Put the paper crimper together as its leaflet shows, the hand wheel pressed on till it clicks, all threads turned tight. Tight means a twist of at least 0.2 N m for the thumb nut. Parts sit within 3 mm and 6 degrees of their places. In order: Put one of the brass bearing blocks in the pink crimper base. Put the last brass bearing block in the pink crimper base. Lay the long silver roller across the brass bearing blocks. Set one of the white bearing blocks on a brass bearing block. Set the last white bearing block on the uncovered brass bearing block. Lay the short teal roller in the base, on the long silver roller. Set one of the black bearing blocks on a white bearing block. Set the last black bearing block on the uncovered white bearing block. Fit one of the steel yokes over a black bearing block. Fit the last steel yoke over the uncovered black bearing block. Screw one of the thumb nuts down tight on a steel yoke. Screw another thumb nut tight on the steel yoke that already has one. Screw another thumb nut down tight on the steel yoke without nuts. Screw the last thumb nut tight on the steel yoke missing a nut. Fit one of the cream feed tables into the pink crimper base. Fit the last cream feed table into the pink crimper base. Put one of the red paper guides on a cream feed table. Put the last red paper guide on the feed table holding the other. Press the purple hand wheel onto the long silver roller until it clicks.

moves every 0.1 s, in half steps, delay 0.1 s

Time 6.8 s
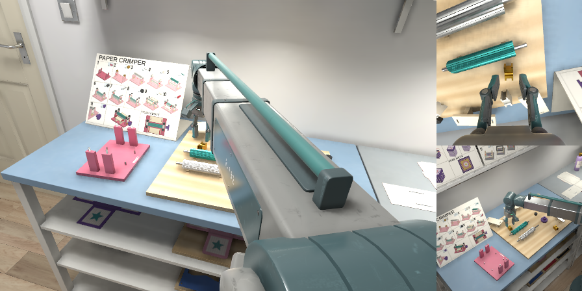C531 R492615452500600500411500545039e497558427

R502544501
R500526500
hold
hold
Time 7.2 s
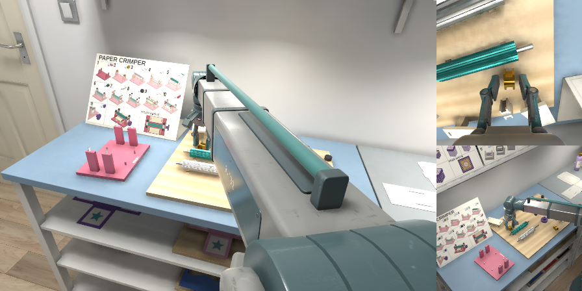C531 R492622452500600500411500545039e497563427

hold
R500500500500500500461
hold
hold
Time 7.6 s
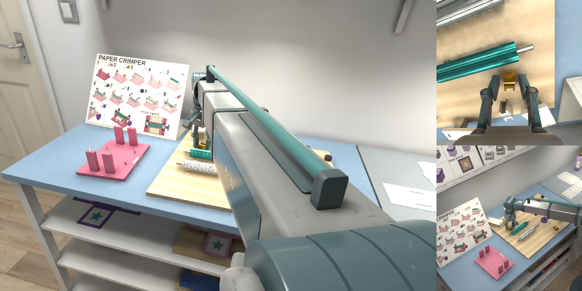C531 R492622452500600500411500545031e497563427

hold
hold
hold
hold
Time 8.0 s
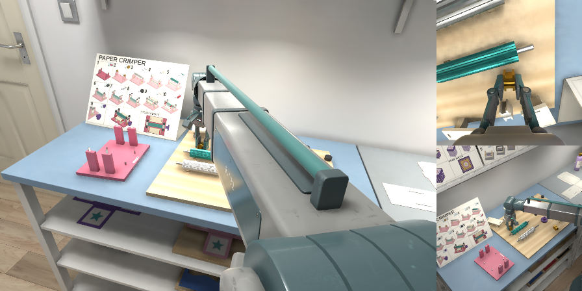C531 R492622452500600500411500545020e497563427

hold
R497468498
R490438493500504500500
R468414484500516500500
R442416469500528500500
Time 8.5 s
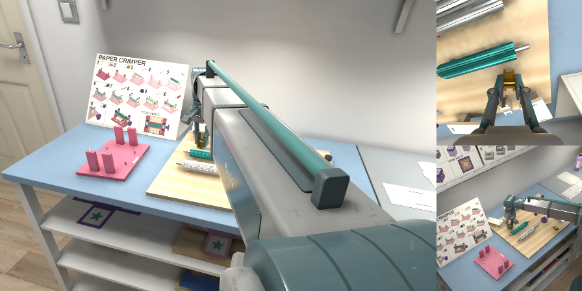C531 R491615451500600500412500548020e496556426

R418434458500538500500
R405454452500544500500
R402470450500548500500
R399478450500548500500
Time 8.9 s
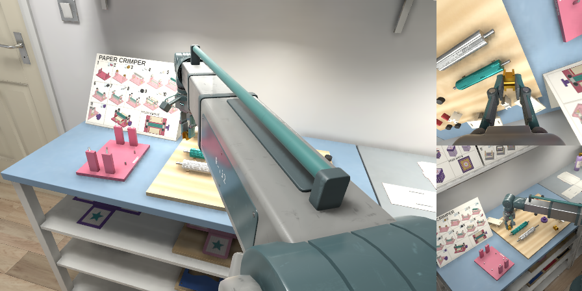C531 R476606444500600501426500567020e483548419

R400480448499548502500
R400480448499548502500
R400480448499548502500
R398480447500548500500
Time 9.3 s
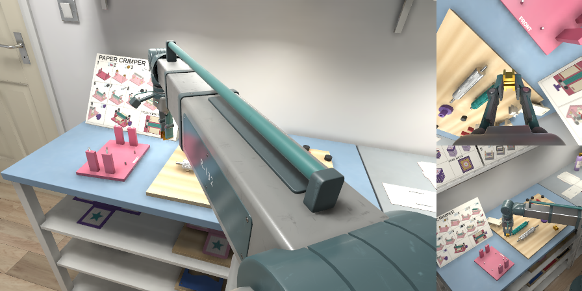C531 R459602435500600500447500585020e469545412

R398480447500548500500
R400480448500548500500
R400480448499550502500
R400478448499550502500
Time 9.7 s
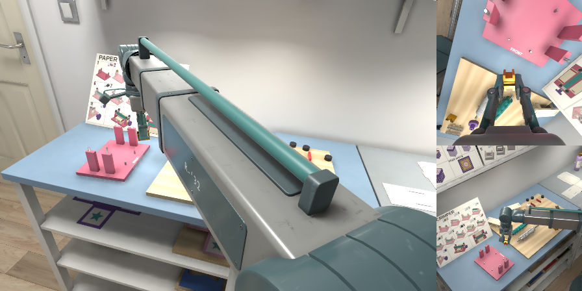C531 R443599427501600500472500596020e454543405

R398478447499548502500
R400482448500548500500
R402492450500548500500
R407508453500544500500
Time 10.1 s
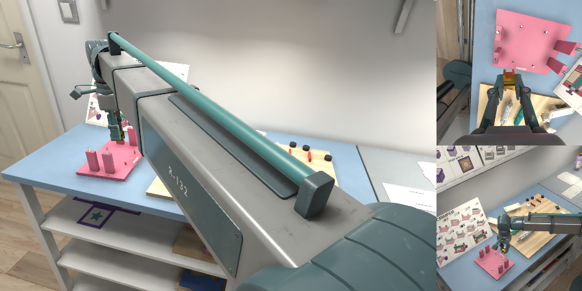C531 R426596418501600500500500600020e440540398

R429532465500534500500
R457548479499520502500
R481542490499510502500
R493524496
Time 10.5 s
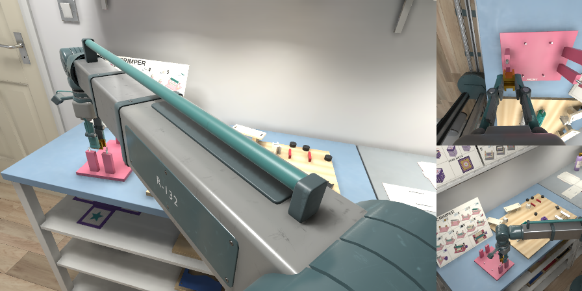C531 R416602414501600500515500599020e432545394

hold
hold
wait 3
R500502500503500499500
R501504498
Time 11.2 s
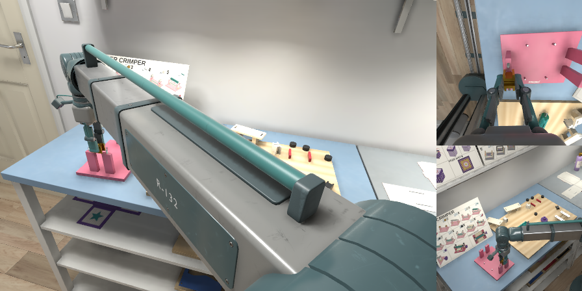C531 R416603414500600500516500599020e431546394

R501508498
R501510498
R500508500
hold
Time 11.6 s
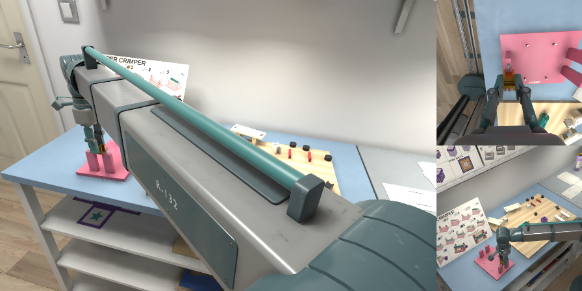C531 R416605413500600501516499599020e431548393

hold
R500504500
R500528500
R500554500
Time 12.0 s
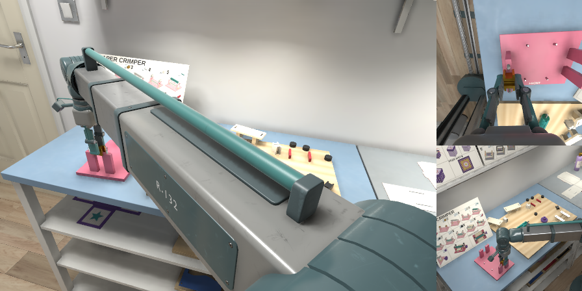C531 R416606413500600501516499599020e431549393

R500574500
R502580501
R500568500499502502500
R500552500
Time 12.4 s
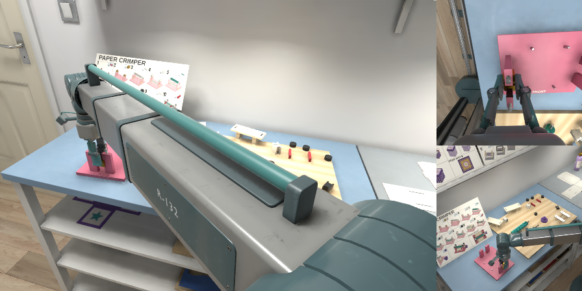C531 R416619413500600501516499599020e431560393

R500530500
R500514500500500500500
hold
R500500500
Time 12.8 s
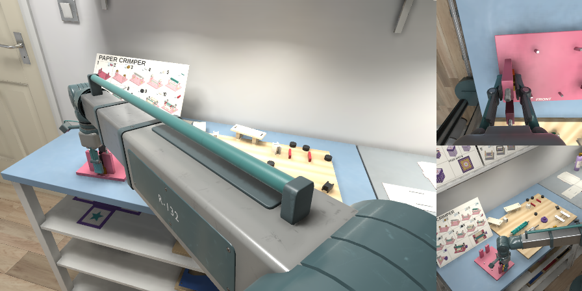C531 R416622413500600500517500599020e432563394

hold
hold
R500500500500500500513
hold
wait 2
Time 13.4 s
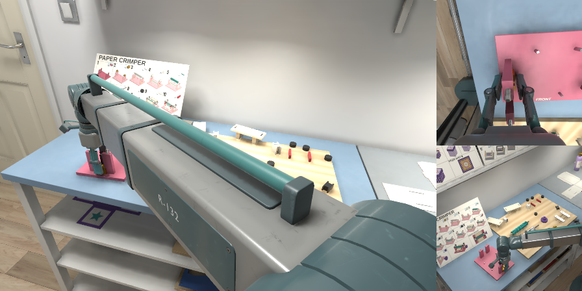C531 R416622413500600500517500599033e432563394

R500486500
R500458500
R500426500
R500398500
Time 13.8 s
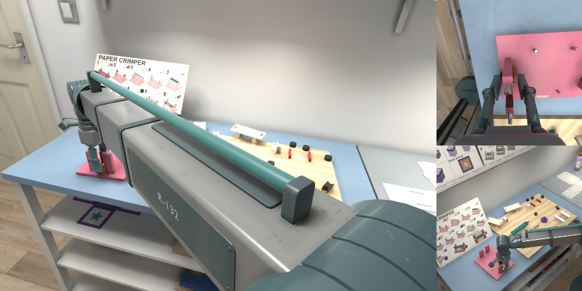C531 R416617413500600500517500599033e432558394

R511388498500496500500
R529388495500488500500
R557414490500478500500
R582452485500468500500
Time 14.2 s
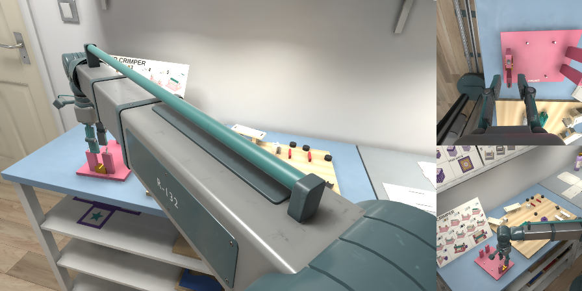C531 R420599413500600501511499599033e435543393

R600488482500460500500
R610512479500456500500
R611520480500456500500
R609524481498458499500
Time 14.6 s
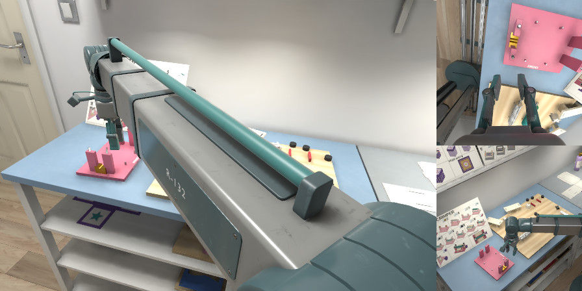C531 R437599410499600501488499599033e451542388

R598522483499462497500
R584518486501468498500
R560512489501476498500
R533506493
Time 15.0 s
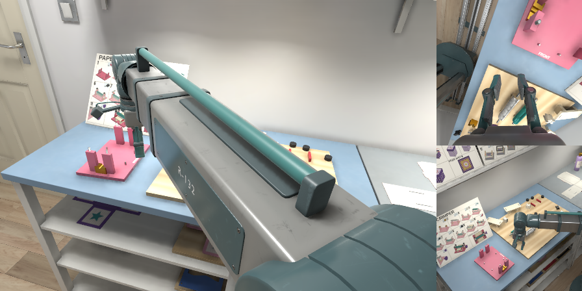C531 R452602407500600501468499595033e464545385

hold
hold
hold
B499500500
B492500500
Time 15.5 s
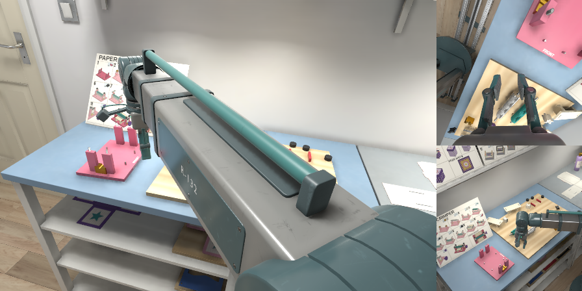C531 R454602406500600501466500594033e466545384

B479500500
B465501500
B452501500
B444501500
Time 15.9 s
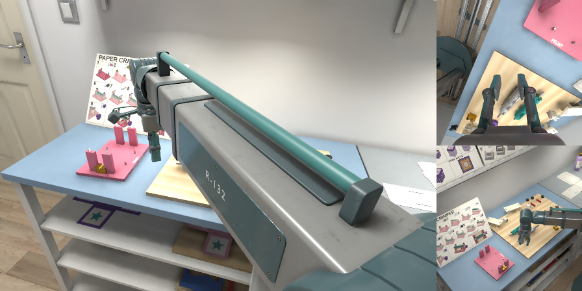C531 R466602403501600501466500594033e478545381

B440501500
B440501499
B445501499
B454501500
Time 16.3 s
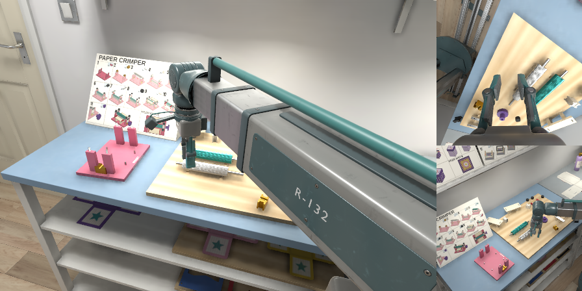C531 R491602397500600501466499594033e503545375

B466501500
B480500500
hold
hold
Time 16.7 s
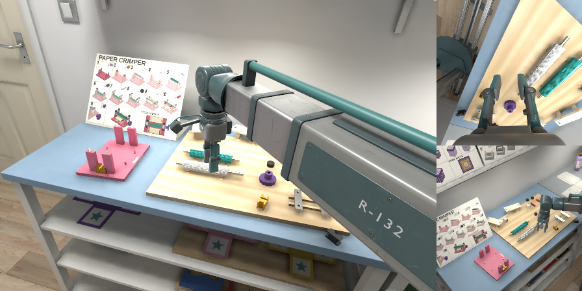C531 R501602395500600501466499594033e513545372

hold
hold
hold
hold
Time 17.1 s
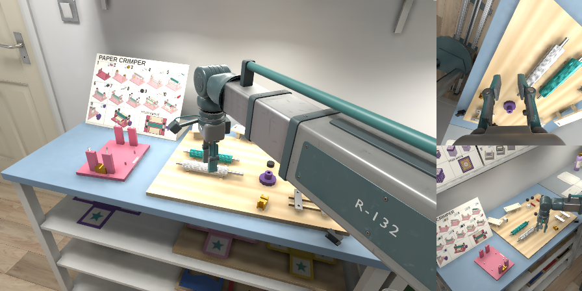C531 R500602395500600501466500594033e512545373

R507470497500496500500
R520442494500488500506
R543432485500476500500
R565442478500464500500
